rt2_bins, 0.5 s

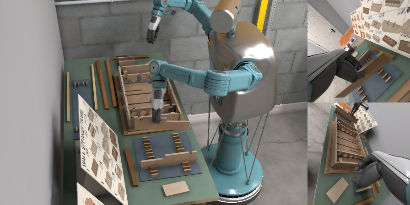R 421 -335 173, 0 0 -100, 64 77 0, 20, tips 15 29 124, 21 64 125, 4 64 125. L 532 315 143, 2 1 -100, -13 -99 -1, 3, tips 16 -37 124, 21 -54 125, 5 -55 125. Base. Camera 774 1548 1197, -15 -78 -61, -98 18 1

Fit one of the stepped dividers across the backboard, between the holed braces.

0 128 128 128 128 128 128 202 128 128 128 128 128 128 128 128 128 126 85 134 134 124 55 255 128 128 128 128 128 128 128 128 128 128 128 128
